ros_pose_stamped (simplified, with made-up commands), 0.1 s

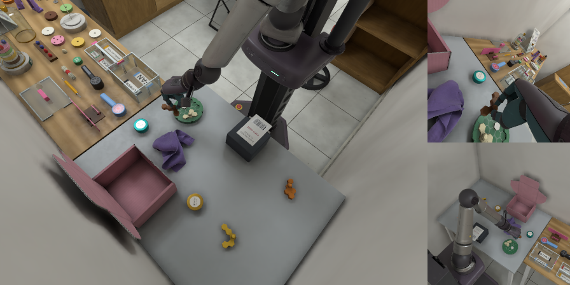R 474 -92 104, 3 -2 -100, 48 -88 3, 3, tips 16 33 124, 16 57 125, 7 45 63, -10 43 56, -22 41 51. Base. Camera 722 353 823, -32 -30 -90, -74 67 4
pose: {position: {x: 0.4740, y: -0.0922, z: 0.1044}, orientation: {x: 0.969, y: 0.248, z: 0.012, w: 0.011}}
gripper: {position: 0.0030}
thumb: {thumb_x: 0.0156, thumb_y: 0.0328, thumb_z: 0.1240}
index: {index_x: 0.0160, index_y: 0.0567, index_z: 0.1250}
middle: {middle_x: 0.0067, middle_y: 0.0449, middle_z: 0.0628}
ring: {ring_x: -0.0098, ring_y: 0.0431, ring_z: 0.0557}
little: {little_x: -0.0219, little_y: 0.0415, little_z: 0.0509}
base: {forward: 0.0000, left: 0.0000, turn_left: 0.000}

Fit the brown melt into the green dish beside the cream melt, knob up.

pose: {position: {x: 0.4309, y: -0.0857, z: 0.0989}, orientation: {x: 0.989, y: 0.149, z: 0.006, w: 0.012}}
gripper: {position: 0.0000}
thumb: {thumb_x: 0.0177, thumb_y: 0.0467, thumb_z: 0.1199}
index: {index_x: 0.0180, index_y: 0.0441, index_z: 0.1204}
middle: {middle_x: 0.0066, middle_y: 0.0450, middle_z: 0.0628}
ring: {ring_x: -0.0099, ring_y: 0.0433, ring_z: 0.0554}
little: {little_x: -0.0212, little_y: 0.0407, little_z: 0.0517}
